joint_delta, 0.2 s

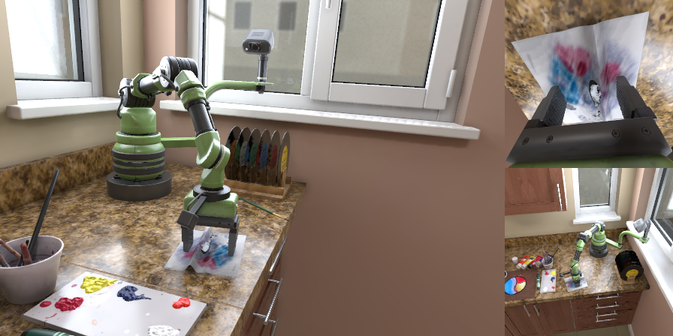R joints -9 72 69 -12 45 31, 393 65 14, 0 0 -100, -55 -84 0, 76. Camera 934 -152 332, -84 47 -26, 47 88 6

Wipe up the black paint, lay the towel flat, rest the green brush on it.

R482497516506487520500
